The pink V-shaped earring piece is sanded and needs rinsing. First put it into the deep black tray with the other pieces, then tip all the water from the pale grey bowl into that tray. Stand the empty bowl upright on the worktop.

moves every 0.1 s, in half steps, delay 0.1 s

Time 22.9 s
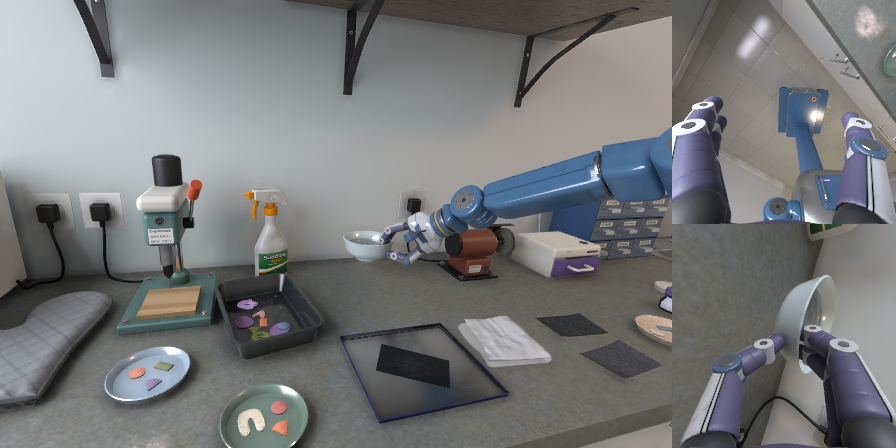C516 R535577439440562551454421541000t500493644i512511646m488510646e619508346 L443522250500600500557500582126t500575645i512426647m488426647e513467200

R466486424497482501500t500527483i500476487m500477487
R469486427499480502500
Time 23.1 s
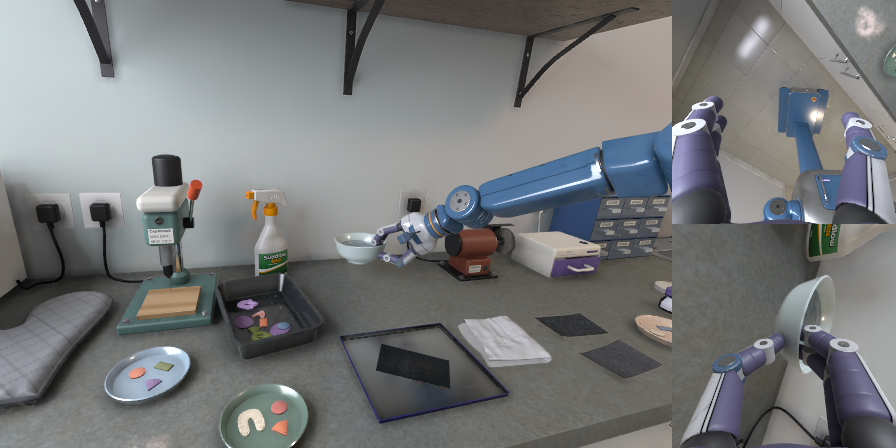C516 R530577433437562547452422540000t500493644i512511646m488510646e618507346 L443522250500600500557500582126t500575645i512426647m488426647e513467200

R470488431499478502500
R469488435499478502500
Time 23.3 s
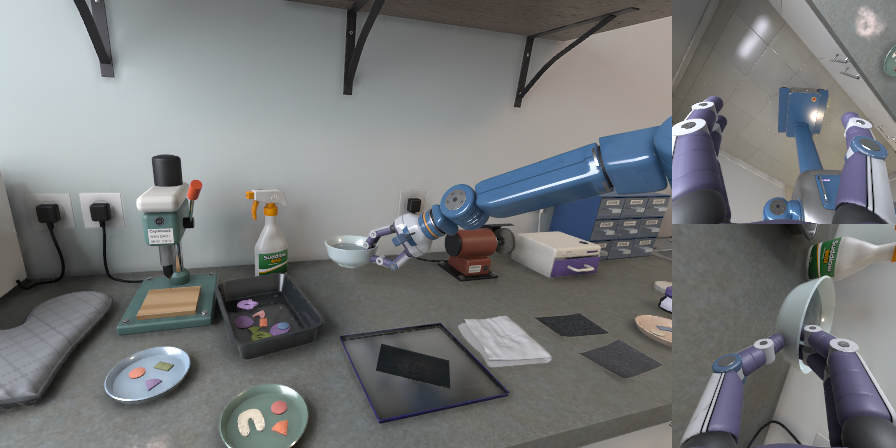C516 R525577428434562542450422537000t500493644i512511646m488510646e617505345 L442522250500600500557500582126t500575645i512426647m488426647e513467200

R469490439497478501500
R466490443498476499500
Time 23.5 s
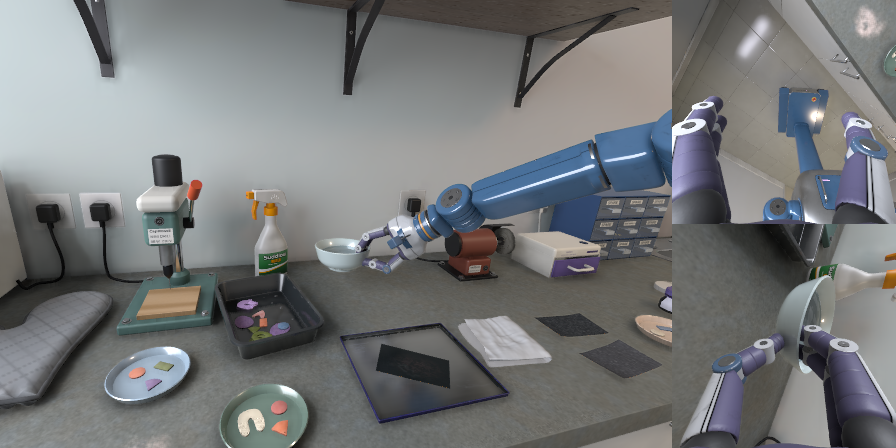C516 R520577422430562536448422534000t500493644i512510646m488510646e614504345 L443522250500600500557500582126t500575645i512426647m488426647e513467200

R465492445497474501500
R463492446497476503500
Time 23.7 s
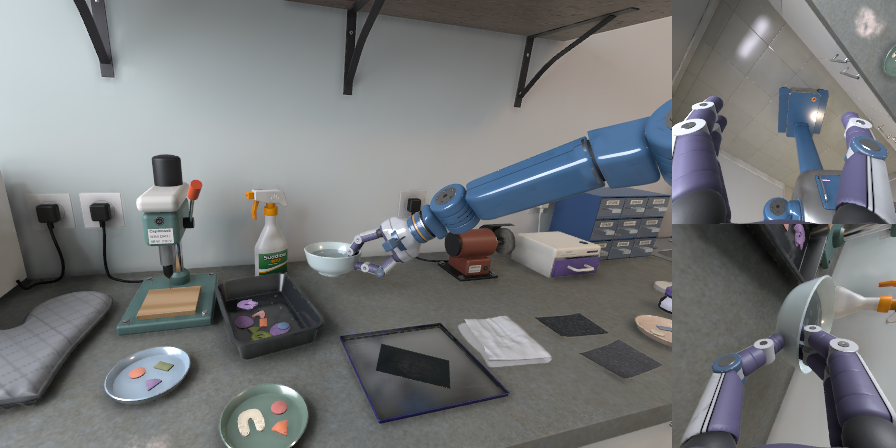C516 R515577417428563530445422530000t500493644i512510646m488510646e610502345 L443522250500600500557500582126t500575645i512426647m488426647e513467200

R462492448495476503500
R460494449495476503500
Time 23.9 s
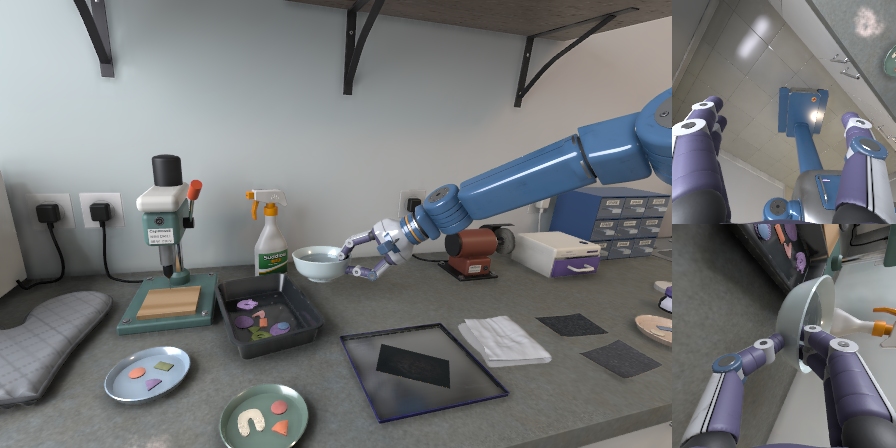C516 R510576412425562522443422526000t500493644i512510646m488510646e606501344 L442522250500600500557500582126t500575645i512426647m488426647e513467200

R458494448495476503500
R456494448497478503500t500526484i500475486m500477487
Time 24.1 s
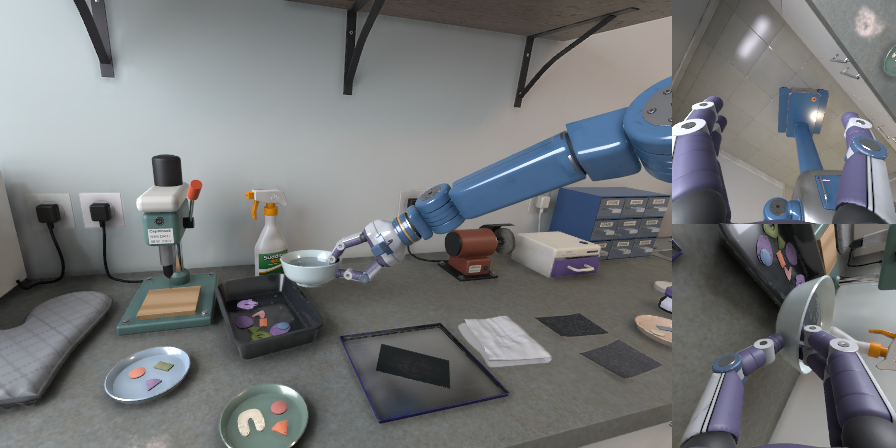C516 R506576408424563516442422524000t500493644i512511646m488510646e604500344 L443522250500600500557500582126t500575645i512426647m488426647e513467200

R457494450497480503500
R455496450497480503500
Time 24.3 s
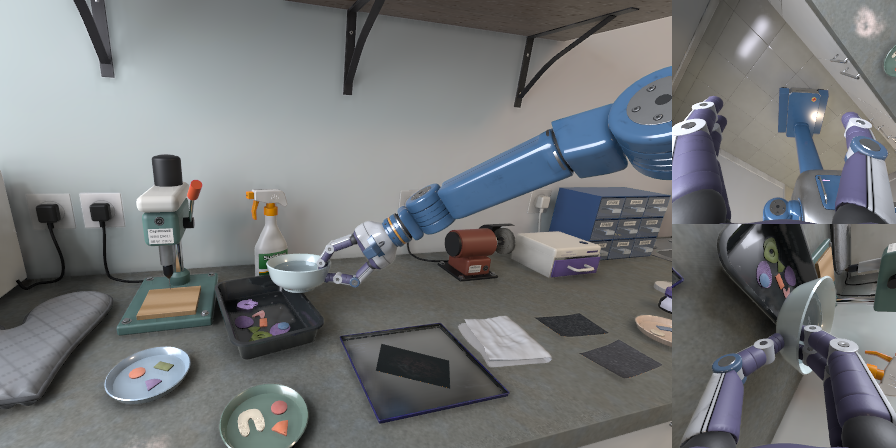C516 R499577401422562508440422519000t500493644i512510646m488509646e596499342 L442522250500600500557500582126t500575645i512426647m488426647e513467200

R459496451497482503500
R466494457497486503500
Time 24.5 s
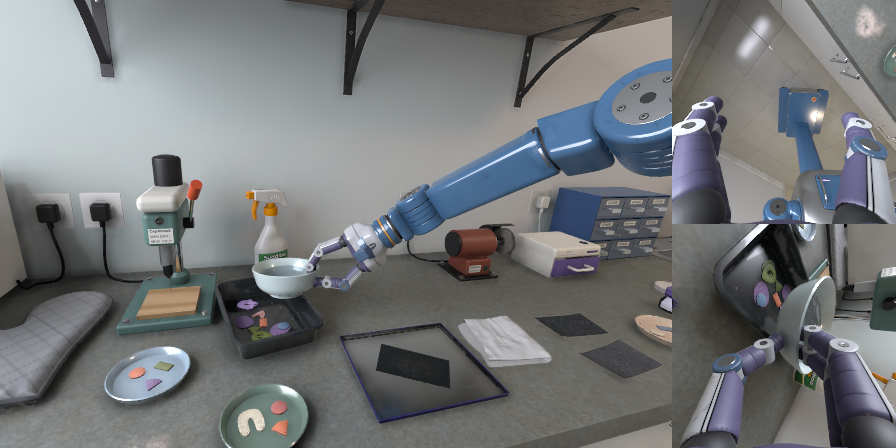C516 R495577397422562502439422516000t500493644i512510646m488509646e593499342 L442522250500600500557500582126t500575645i512426647m488426647e513467200

R472494464497490501500
R481496473499494502500t500528482i500477488m500478489
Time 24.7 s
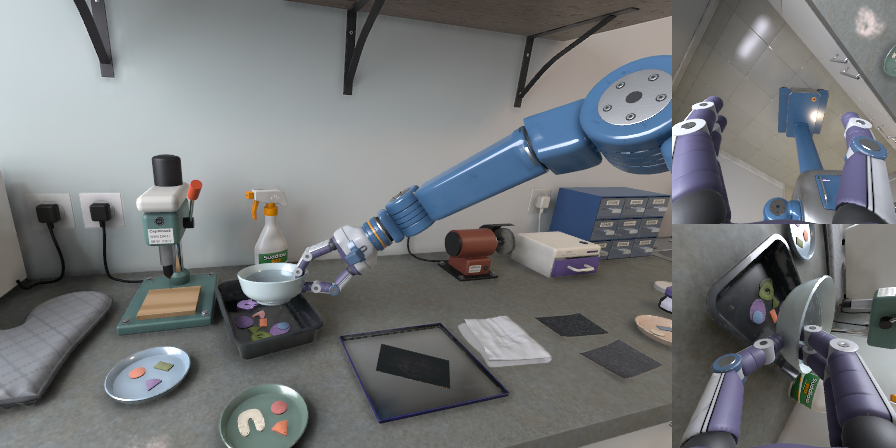C516 R489577392421562496438422513000t500493644i512510646m488509646e587498340 L442522250500600500557500582126t500575645i512426647m488426647e513467200

R491496482
hold
